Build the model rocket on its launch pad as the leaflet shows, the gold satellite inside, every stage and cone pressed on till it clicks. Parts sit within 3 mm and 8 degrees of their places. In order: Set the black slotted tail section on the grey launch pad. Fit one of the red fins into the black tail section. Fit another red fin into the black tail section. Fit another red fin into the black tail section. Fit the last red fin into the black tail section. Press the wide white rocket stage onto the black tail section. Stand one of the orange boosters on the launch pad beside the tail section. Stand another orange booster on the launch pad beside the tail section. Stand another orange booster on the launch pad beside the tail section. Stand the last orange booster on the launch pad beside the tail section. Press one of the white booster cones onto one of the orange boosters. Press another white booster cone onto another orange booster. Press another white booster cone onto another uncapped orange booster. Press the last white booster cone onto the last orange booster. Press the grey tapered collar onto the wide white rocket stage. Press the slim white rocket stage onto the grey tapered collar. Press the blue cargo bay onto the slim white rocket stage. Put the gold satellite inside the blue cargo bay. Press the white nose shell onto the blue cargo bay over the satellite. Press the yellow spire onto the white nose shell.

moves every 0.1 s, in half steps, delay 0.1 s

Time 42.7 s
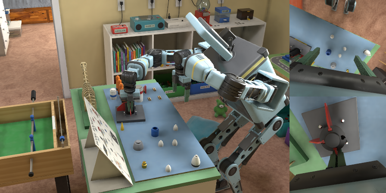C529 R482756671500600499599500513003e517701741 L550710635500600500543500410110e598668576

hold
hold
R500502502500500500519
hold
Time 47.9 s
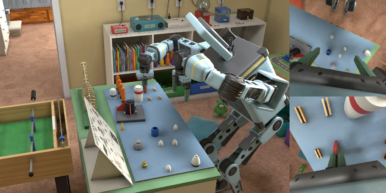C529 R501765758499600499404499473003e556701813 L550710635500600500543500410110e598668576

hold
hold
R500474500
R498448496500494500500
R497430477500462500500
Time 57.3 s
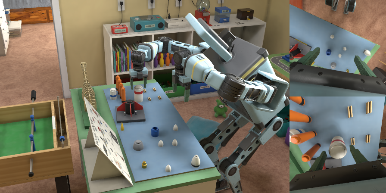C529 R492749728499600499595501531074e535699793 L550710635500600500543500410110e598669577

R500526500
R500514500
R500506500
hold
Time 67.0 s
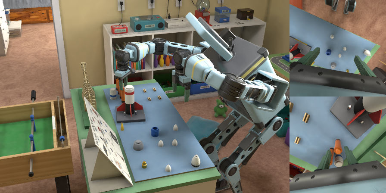C529 R469745721499600499456499410042e524695775 L550711635500600500543500410110e598668576

R500516500
R500506500
hold
R500500500500500500460
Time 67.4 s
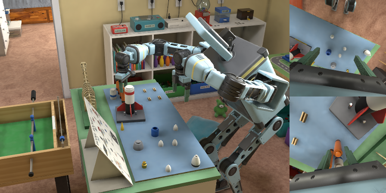C529 R469748721499600499456499410042e524696776 L550710635500600500543500410110e598668576

R500500500500500500460
R500500500500500500462
hold
hold
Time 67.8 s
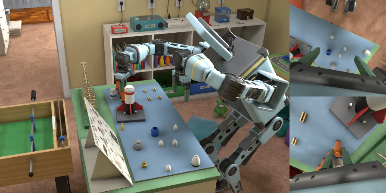C529 R469748721499600499456499410025e524696776 L550710635500600500543500410110e598668576

hold
R500478500
R502454496
R518434484
R538428468e500468496
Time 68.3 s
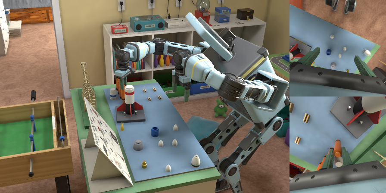C529 R469741720499600499456499410025e524695775 L550710635500600500543500410110e598668576

R556434456e500468498
R569448448e501476494
R575466442e499484492
R578478439e496488485
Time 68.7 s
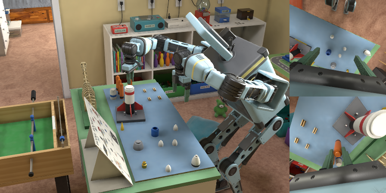C529 R483728710499600500456499410025e525689775 L550711635500600500543500410110e598668576

R580490439e494488481
R580498437
R574500434
R560502435
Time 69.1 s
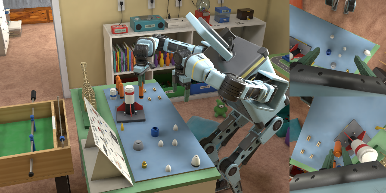C529 R500726697499600500456499410025e523686771 L550710635500600500543500410110e598668576

R527502439
R492500445
R454500448
R429504451e489496436
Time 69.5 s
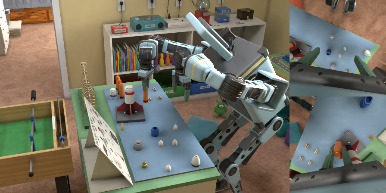C529 R504727684500600499456499410025e520685760 L550710635500600500543500410110e598668576

R434516462e492502449
R451524474e494508463
R471528487
R489528495
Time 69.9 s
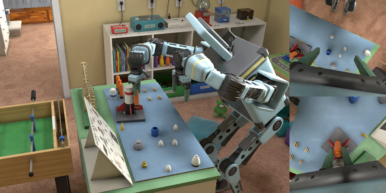C529 R492730676500600499456499410025e518686749 L550710635500600500543500410110e598668576

R496516500
hold
R500500500
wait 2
R500508500
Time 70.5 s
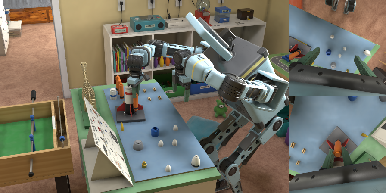C529 R491733676499600499456499410025e518688748 L550710635500600500543500410110e598668576

R500516500502500500500
R500518502
R500518500
R500524500
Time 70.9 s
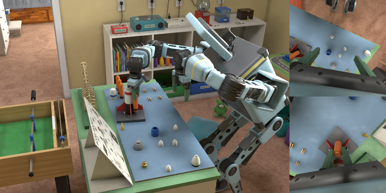C529 R491736676499600500456500410025e518689748 L550711635500600500543500410110e598668576

R500530500
R500530500
R500522500
R500512500
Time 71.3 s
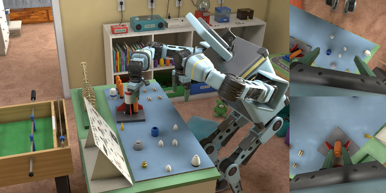C529 R491742676499600500456500410025e518692748 L550711635500600500543500410110e598668576

hold
hold
R500502500500500500518
hold
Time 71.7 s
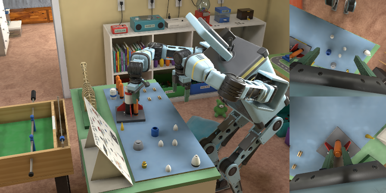C529 R491743676499600500456500410025e518693748 L550710635500600500543500410110e598668576

hold
hold
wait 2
R500476500
R498450500e502472496
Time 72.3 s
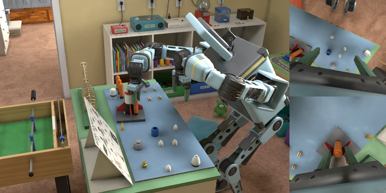C529 R491743676499600500456500410043e518693748 L550710635500600500543500410110e598668576

R498422500500498500500e505458495
R500406504500496498500e507454493
R494400517500488500500
R484410536500476500500
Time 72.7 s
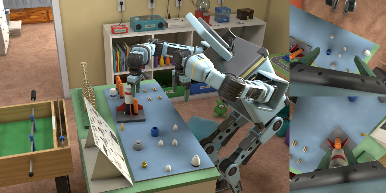C529 R490728676500600500457500410043e519685747 L550710635500600500543500410110e598668576

R473438561500462498500
R467472579500450498500
R463500588500444500500e507508559
R461518592500442500500e511510564
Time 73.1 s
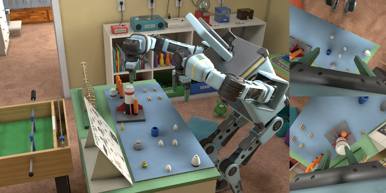C529 R485714688500600500483500401043e520681754 L550710635500600500543500410110e598668576

R463530592500442500500
R463538590500442500500
R461544590500442500500
R461546588500442500500
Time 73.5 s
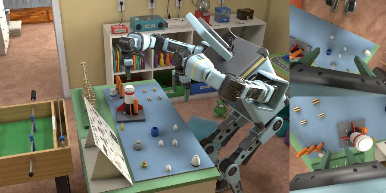C529 R476720708499600500526500404043e522685768 L550711635500600500543500410110e598668576

R464548586500444500500
R466550583500446500500
R471552573500452500500e514518534
R477550558500462502500e513514528
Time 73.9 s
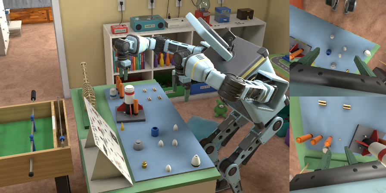C529 R468730727500600499564500423043e525691777 L550710635500600500543500410110e598668576

R486540535500478502500
R494530515500490500500
R497516506
hold
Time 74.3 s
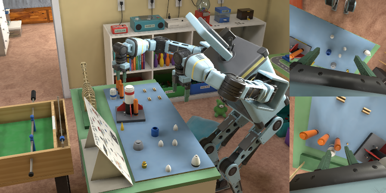C529 R464739736499600499577500437043e527694781 L550710635500600500543500410110e598668576

hold
R500500498
hold
hold
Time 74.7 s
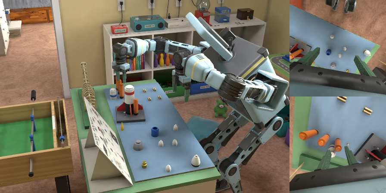C529 R464740736499600499577500437043e527694781 L550710635500600500543500410110e598668576

hold
R500518500
R500536500500498500500
R500538500
R500528500
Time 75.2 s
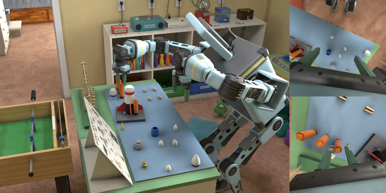C529 R464744736499600499578500437043e527696782 L550710635500600500543500410110e598668576

R500516500
hold
R500502500
R500500500500500500460
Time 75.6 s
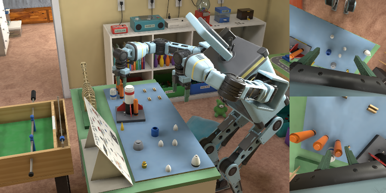C529 R464748736499600499578500437043e527698782 L550710635500600500543500410110e598668576

R500500500500500500460
R500500500500500500460
R500500500500500500471
hold
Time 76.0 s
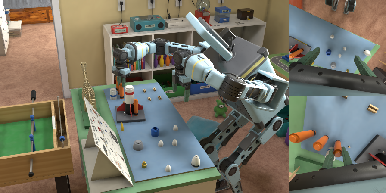C529 R464748736499600499578500437025e527698782 L550710635500600500543500410110e598668576

hold
R500476500
R503452494
R515442472
R529444445e492474483
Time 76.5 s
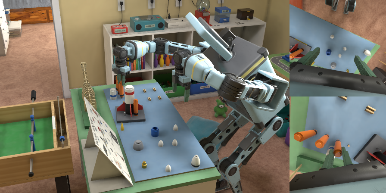C529 R464743735499600499578500437025e527696781 L550710635500600500543500410110e598668576

R539452426e489472477
R546462415
R549466409
R549468407
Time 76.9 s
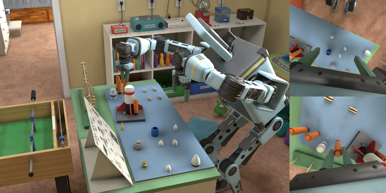C529 R473732721499600499578501437025e525691777 L550711635500600500543500410110e598669577

R549476409
R547486411e486486452
R539506426e487492460
R529522445
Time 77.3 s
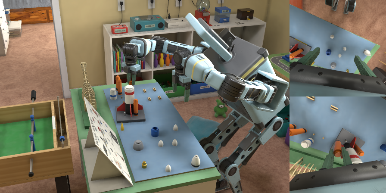C529 R484727701499600499578500437025e522688767 L550710635500600500543500410110e598668577

R518532470
R507528489
R502518498
R500506500
